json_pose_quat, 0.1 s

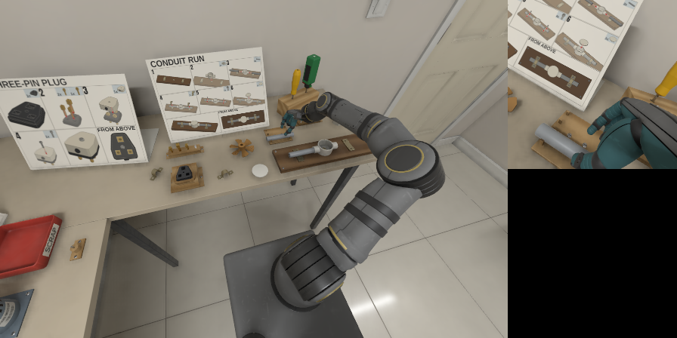R 554 -140 50, 1 39 -92, 100 -1 0, 19, tips 13 18 105, 13 61 106, 5 37 62. Base. Head -16 53. Camera 11 138 578, 58 -16 -80, -27 -96 0
{"arm": {"position": [0.554, -0.140, 0.050], "rotation": [0.139, -0.697, -0.689, -0.141], "gripper": 0.019, "thumb": [0.013, 0.018, 0.105], "index": [0.013, 0.061, 0.106], "middle": [0.005, 0.037, 0.062]}, "base": [0.000, 0.000, 0.000], "head": [-0.272, 0.923]}

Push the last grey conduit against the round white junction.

{"arm": {"position": [0.554, -0.131, 0.030], "index": [0.012, 0.061, 0.106]}, "head": [-0.274, 0.923]}
